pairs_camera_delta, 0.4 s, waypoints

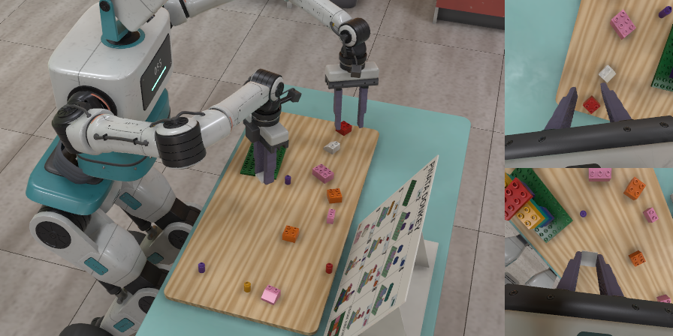R 29 14 1871, -1 75 66, 50 57 -65, 31. L 256 -119 2061, 2 83 55, -99 9 -10, 49. Base. Camera 1348, 0 -75 -66

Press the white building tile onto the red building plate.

R: position x=+5 y=-91 z=+65 rotation rx=-0.1 ry=+21.8 rz=+18.5 grip=-10 | L: position x=+0 y=+0 z=+0 rotation rx=-0.1 ry=+0.0 rz=+0.0 | base forward=+0 left=+0 turn_left=+0.0
